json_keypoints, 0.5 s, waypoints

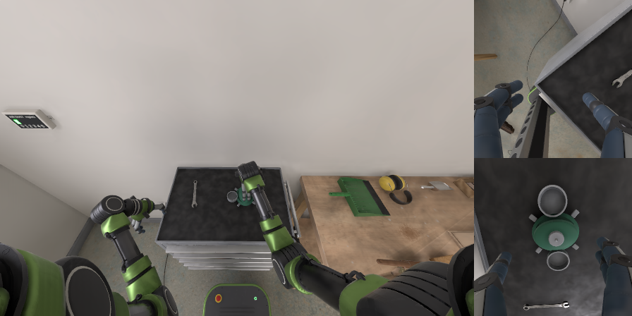R 594 -36 1064, 0 0 -100, -99 -14 0, 126, tips 0 -75 145, 12 74 146, -12 74 146. L 402 381 1084, 0 0 -100, 71 -71 0, 93, tips 0 56 145, 12 -54 146, -12 -54 146. Base. Head 0 49. Camera 112 2 1844, 66 0 -75, 0 -100 0
{"right": {"points": [594.6, -36.1, 1184.4, 666.7, -25.7, 1064.3, 522.1, -46.3, 1064.5], "thumb": [0.0, -74.7, 145.0], "index": [11.5, 74.1, 146.5], "middle": [-11.5, 74.1, 146.5]}, "left": {"points": [402.1, 380.7, 1204.1, 441.7, 341.3, 1083.9, 362.1, 420.8, 1084.2], "thumb": [0.0, 55.5, 145.2], "index": [11.5, -54.1, 146.5], "middle": [-11.5, -54.1, 146.5]}, "base": [0.0, 0.0, 0.000], "head": [0.002, 0.849]}

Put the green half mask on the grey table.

{"right": {"points": [588.8, -40.6, 1110.0, 661.2, -29.9, 990.2, 516.7, -51.5, 989.9], "thumb": [0.0, -73.8, 145.4], "index": [11.5, 74.2, 146.5], "middle": [-11.5, 74.2, 146.4]}, "left": {"points": [402.0, 380.6, 1204.1, 441.8, 341.0, 1083.9, 361.9, 420.9, 1084.3], "thumb": [0.0, 55.8, 145.2], "index": [11.5, -54.6, 146.1], "middle": [-11.5, -54.6, 146.1]}}
